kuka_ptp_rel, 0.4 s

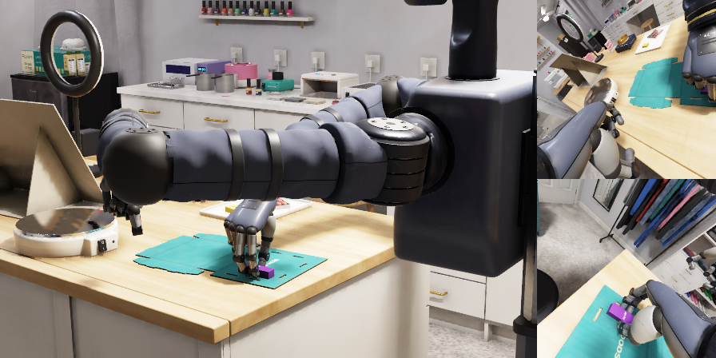R joints 90 26 -103 104 100 -42 -22, 434 45 18, 0 0 -100, -6 100 0, 16, tips 14 32 124, 24 63 125, 7 63 125, -10 43 56, -22 41 51. L joints 98 60 -98 105 91 -51 4, 556 220 107, 0 0 -100, -76 66 0, 27, tips 16 -18 106, 16 -76 107, 6 -44 74, -10 -40 66, -22 -39 60. Torso joints 669. Base. Camera -500 1237 538, 59 -78 -23, -80 -60 -2

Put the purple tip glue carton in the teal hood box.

R: GRIP(27.8)
R: SET_thumb({thumb_x 0.0, thumb_y -8.5, thumb_z 0.4})
R: SET_index({index_x 0.2, index_y 6.7, index_z 0.5})
R: SET_middle({middle_x -0.1, middle_y 6.8, middle_z 0.7})
R: SET_ring({ring_x 0.1, ring_y -1.2, ring_z 2.1})
L: GRIP(27.0)
